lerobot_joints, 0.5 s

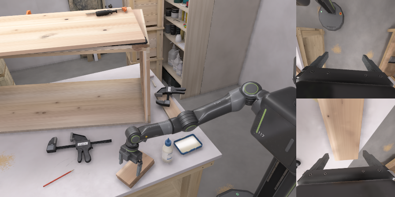R joints 66 18 29 -156 84 149, 761 -273 993, 21 14 -97, -48 88 2, 110. L joints 13 146 130 145 -69 26, 310 322 1285, 0 0 -100, 0 100 0, 110. Torso joints 792. Camera 928 413 1998, -30 -73 -62, -92 39 -2
{"right_j1.pos": 66.0, "right_j2.pos": 18.2, "right_j3.pos": 28.7, "right_j4.pos": -155.7, "right_j5.pos": 83.5, "right_j6.pos": 149.4, "right_grip.pos": 100, "left_j1.pos": 13.2, "left_j2.pos": 146.2, "left_j3.pos": 130.2, "left_j4.pos": 144.9, "left_j5.pos": -69.0, "left_j6.pos": 25.7, "left_grip.pos": 100, "t1.pos": 792.4}

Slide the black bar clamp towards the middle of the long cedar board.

{"right_j1.pos": 53.2, "right_j2.pos": 29.8, "right_j3.pos": 52.0, "right_j4.pos": -139.3, "right_j5.pos": 104.9, "right_j6.pos": 142.1, "right_grip.pos": 100, "left_j1.pos": 13.2, "left_j2.pos": 146.1, "left_j3.pos": 130.2, "left_j4.pos": 144.8, "left_j5.pos": -69.1, "left_j6.pos": 25.7, "left_grip.pos": 100, "t1.pos": 792.4}
